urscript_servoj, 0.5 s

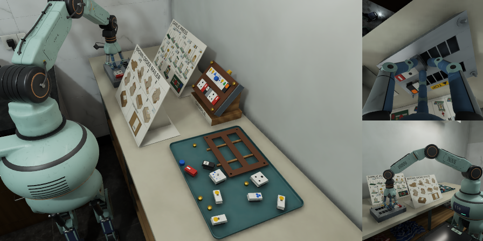R joints 30 57 64 3 54 21, 554 -323 70, 0 0 -100, 61 -79 0, 23, tips 0 -20 146, 18 10 147, -16 9 146. Torso joints 317. Base. Camera -855 -244 792, 73 -25 -64, -32 -95 0
servoj([0.5216, 1.0031, 1.1233, 0.0478, 0.9501, 0.3642])
rq_move(213)
set_thumb([0.000, -0.020, 0.146])
set_index([0.018, 0.010, 0.147])
set_middle([-0.016, 0.009, 0.146])
set_torso([0.317])
set_base([0.000, 0.000, 0.0000])

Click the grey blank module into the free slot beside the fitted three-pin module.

servoj([0.5208, 1.0366, 1.1039, 0.0507, 0.9370, 0.3620])
rq_move(209)
set_thumb([0.000, -0.020, 0.147])
set_index([0.018, 0.010, 0.146])
set_middle([-0.020, 0.011, 0.148])
